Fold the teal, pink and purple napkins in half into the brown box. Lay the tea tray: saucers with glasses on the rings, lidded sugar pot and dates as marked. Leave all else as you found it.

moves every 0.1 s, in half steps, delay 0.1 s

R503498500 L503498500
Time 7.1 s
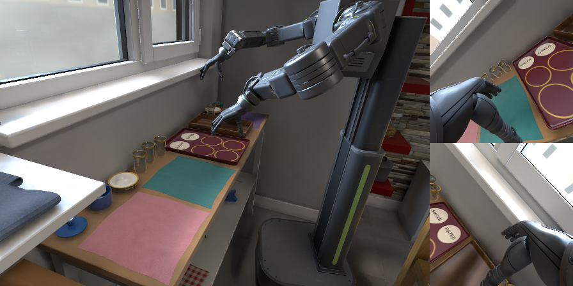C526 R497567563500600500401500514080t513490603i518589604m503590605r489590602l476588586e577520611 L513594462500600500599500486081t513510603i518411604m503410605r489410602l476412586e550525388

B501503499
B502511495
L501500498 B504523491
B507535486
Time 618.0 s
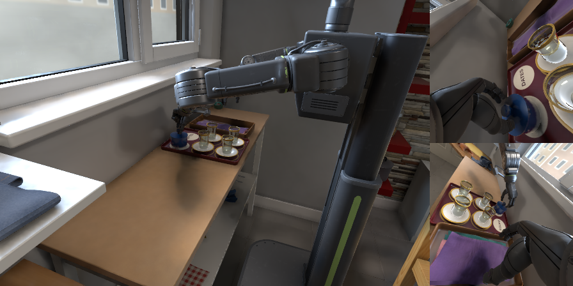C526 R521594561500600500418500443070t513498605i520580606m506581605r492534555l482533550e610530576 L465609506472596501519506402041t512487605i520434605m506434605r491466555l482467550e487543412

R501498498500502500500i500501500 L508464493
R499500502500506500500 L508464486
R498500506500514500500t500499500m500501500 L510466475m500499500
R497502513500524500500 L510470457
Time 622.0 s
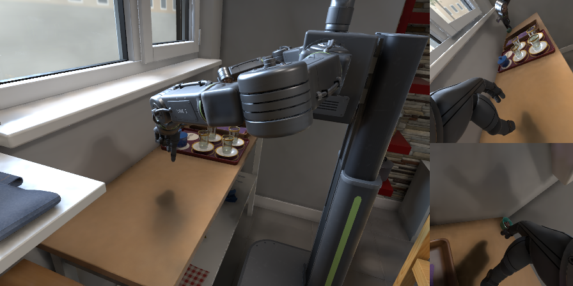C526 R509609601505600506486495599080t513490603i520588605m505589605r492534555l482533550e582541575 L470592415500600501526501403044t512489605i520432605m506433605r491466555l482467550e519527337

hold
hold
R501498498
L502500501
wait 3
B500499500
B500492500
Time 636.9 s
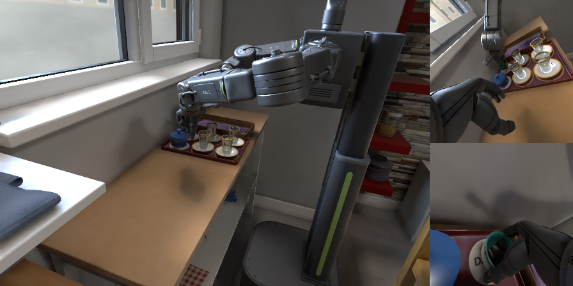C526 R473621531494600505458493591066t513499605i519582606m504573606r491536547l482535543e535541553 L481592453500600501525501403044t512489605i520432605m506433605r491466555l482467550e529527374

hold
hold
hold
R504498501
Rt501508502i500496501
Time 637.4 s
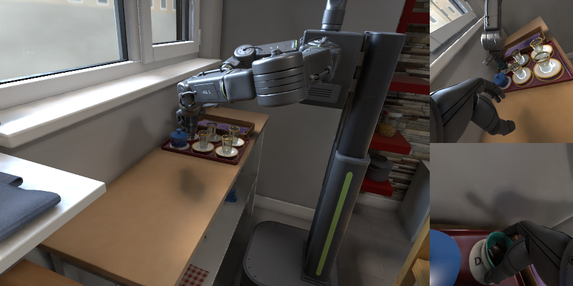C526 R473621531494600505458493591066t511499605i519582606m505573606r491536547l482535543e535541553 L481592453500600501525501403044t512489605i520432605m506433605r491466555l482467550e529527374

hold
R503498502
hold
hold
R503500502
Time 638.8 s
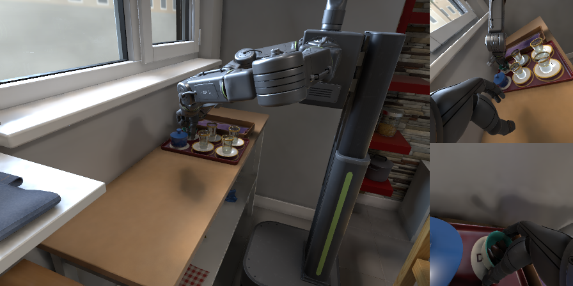C526 R474624532494600504453493588069t513496605i520583606m505574606r491536547l482535543e536545554 L481592453500600501525501403044t512489605i520432605m506433605r491466555l482467550e529527374

R503506500
R504506501
R503506502
R503506502t499510501
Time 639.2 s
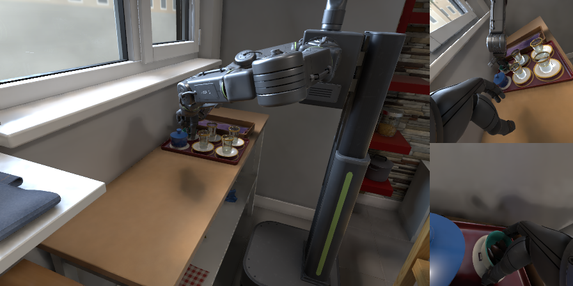C526 R474626531494600504453493588069t514497605i520583606m505574606r491536547l482535543e537547554 L481592453500600501525501403044t512489605i520432605m506433605r491466555l482467550e529527374

R502508501
R502498501
hold
hold
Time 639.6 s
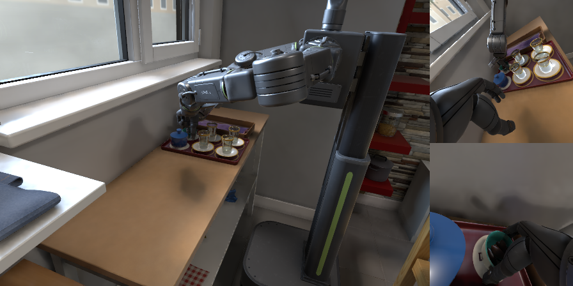C526 R474626532494600505453493588067t513498605i520583606m505573605r491536547l482535543e537547554 L481592453500600501525501403044t512489605i520432605m506433605r491466555l482467550e529527374

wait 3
Rt500506501i500497501m500495500
Rt500501500i500499500m500499500
Rt500499500i499500500m500501500
Rt500499500i500501500m500501500
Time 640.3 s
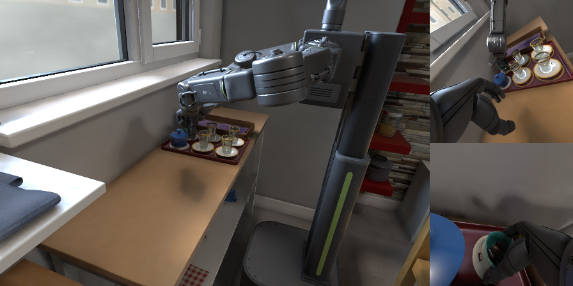C526 R474626532494600504453493588069t513497605i520583606m505574606r491536547l482535543e537547554 L481592453500600501525501403044t512489605i520432605m506433605r491466555l482467550e529527374

Rt500498500m500502500
Ri500501500m500503500
Rt500498500m500503500
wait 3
Rt501499500m500504500r500499501l500500501
Rt501498499i500501499m500511499r500499504l501498502
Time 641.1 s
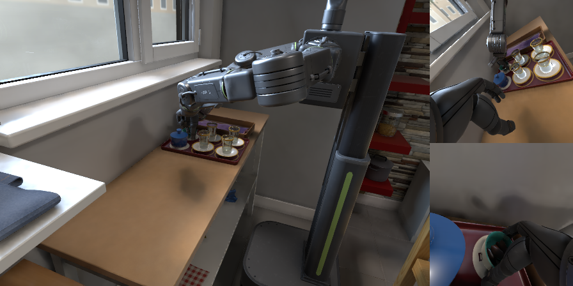C526 R474626531494600504453493588078t513492604i520586605m505579606r491536547l482535543e537547554 L481592453500600501525501403044t512489605i520432605m506433605r491466555l482467550e529527374

Rt500497499i500502499m500511499r500499503l500498504
Ri500503499r500499505l500499503
Rt500499500i500504499r500499504
Rr500499504l501500501
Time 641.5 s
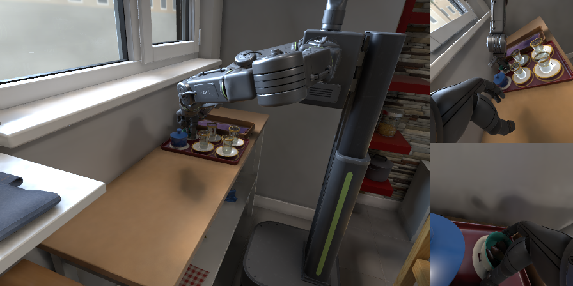C526 R474626532494600504453493588080t513489603i520588605m505590605r492534553l482533547e537547554 L481592453500600501525501403044t512489605i520432605m506433605r491466555l482467550e529527374

Rr500500502l501500501
Ri500501500l500500501
Rt499501500r500500501l500500501
Rl500500501
Rl500500501
Rl500500501
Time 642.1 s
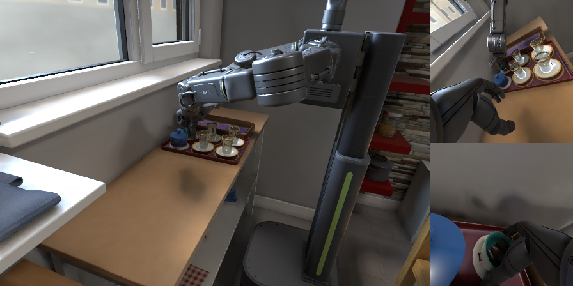C526 R474626531494600504453493588080t512490603i520589604m505590605r492534555l482533549e537547554 L481592453500600501525501403044t512489605i520432605m506433605r491466555l482467550e529527374

Rl501500501
Rl501500501
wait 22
R504494501
R504490501502498501500
R504482501
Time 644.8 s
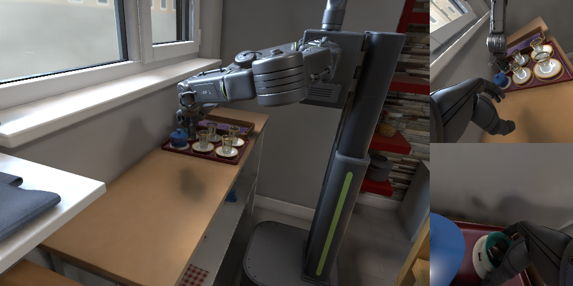C526 R474625531494600504453493588080t512490603i520589604m505590605r492534556l482533550e537547555 L481592453500600501525501403044t512489605i520432605m506433605r491466555l482467550e529527374

R502476501e494478501
R502470501e493470502
R502468501e493464502
R504468501e493464502
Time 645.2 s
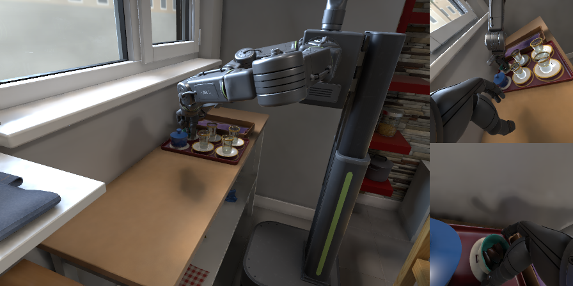C526 R474621531493600505452492587080t512490603i520589604m505590605r492534556l482533550e536543555 L481592453500600501525501403044t512489605i520432605m506433605r491466555l482467550e529527374

R505466504499498502500e492464504
R511464511e494452511
R517460521500496500500
R528458532500496500500
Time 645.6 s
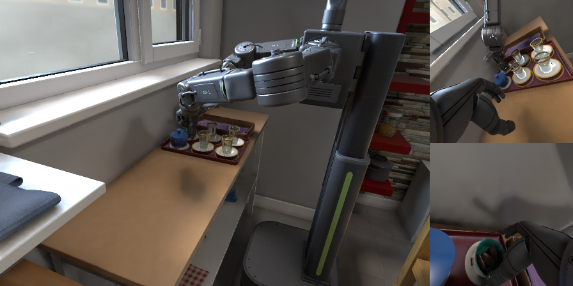C526 R475616533493600505451492587080t512490603i520589604m505590605r492534556l482533550e535536557 L481592453500600501525501403044t512489605i520432605m506433605r491466555l482467550e529527374

R534454541500494500500e510442549
R539452548e513434551
R541450552498494499500e518434552
R546452558e528436562
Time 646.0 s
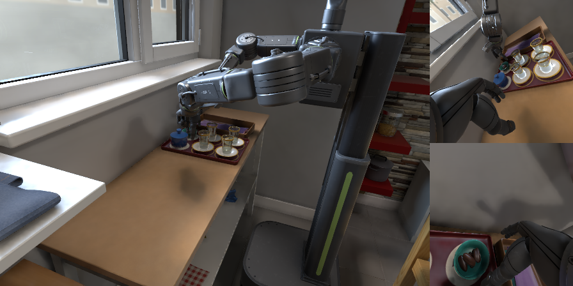C526 R480609539492600504449492585080t512490603i520589604m505590605r492534556l482533550e537527565 L481592453500600501525501403044t512489605i520432605m506433605r491466555l482467550e529527374

R551454565500494497500e534442567
R559456577500494497500e541432568
R566460587500494497500e550432572
R570460595498494496500e559434574
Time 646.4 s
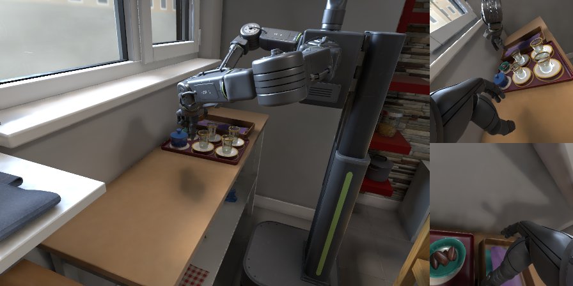C526 R489602552493600504445493583080t512490603i520589604m505590605r492534556l482533550e543516576 L481592453500600501525501403044t512489605i520432605m506433605r491466555l482467550e529527374

R572462597e572448584
R573462598497494498500e586462592
R573466598498496496500
R574470601498496496500
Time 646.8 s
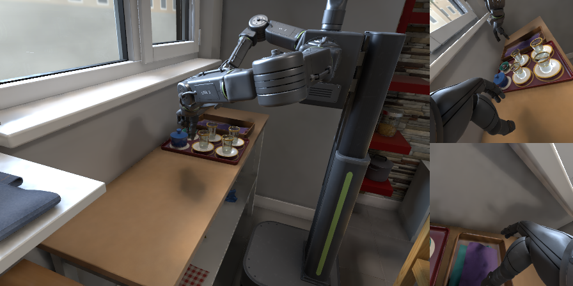C526 R498597565494600502443495582080t512490603i520589604m505590605r492534556l482533550e555509590 L481592453500600501525501403044t512489605i520432605m506433605r491466555l482467550e529527374

R572476599498498496500
R574482601498500496500e611502579
R574484601499500494500e622520577
R573486602498500493500e630536574
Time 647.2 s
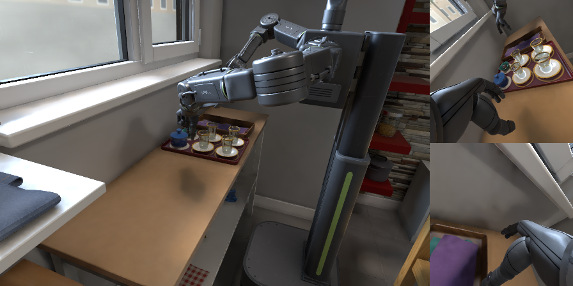C526 R509594580496600501442497582080t512490603i520589604m505590605r492534556l482533550e572508602 L481592453500600501525501403044t512489605i520432605m506433605r491466555l482467550e529527374

R571486598e635546564
R560488585498500496500e614540546
R548492565e592538531
R531494542
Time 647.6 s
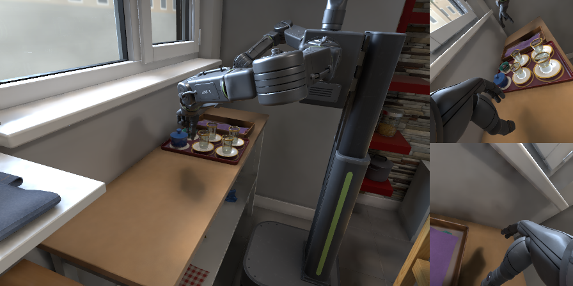C526 R519592595499600500442499582080t512490603i520589604m505590605r492534556l482533550e591514611 L481592453500600501525501403044t512489605i520432605m506433605r491466555l482467550e529527374

R517496521501500498500
R507498508
hold
hold
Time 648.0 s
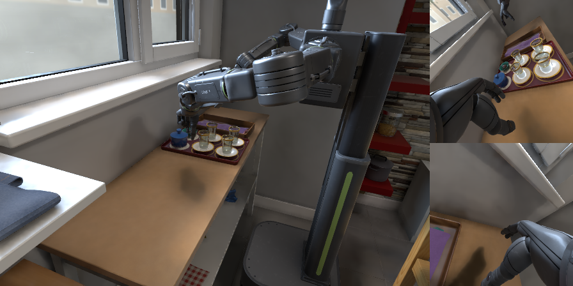C526 R521592596499600500442499582080t512490603i520589604m505590605r492534556l482533550e595516612 L481592453500600501525501403044t512489605i520432605m506433605r491466555l482467550e529527374

hold
hold
hold
R501498498
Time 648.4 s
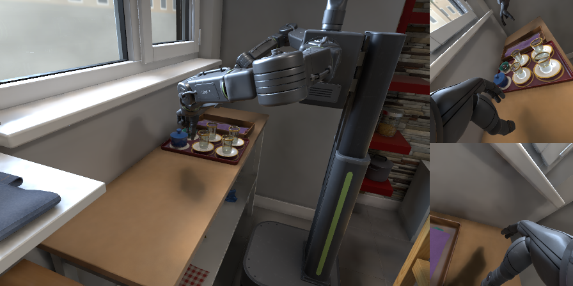C526 R521592596499600500442499582080t512490603i520589604m505590605r492534556l482533550e595516612 L481592453500600501525501403044t512489605i520432605m506433605r491466555l482467550e529527374

hold
hold
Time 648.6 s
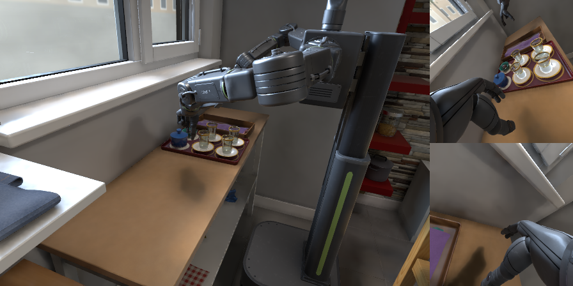C526 R521592596499600500442499582080t512490603i520589604m505590605r492534556l482533550e595516612 L481592453500600501525501403044t512489605i520432605m506433605r491466555l482467550e529527374

hold
hold
hold
hold
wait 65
done
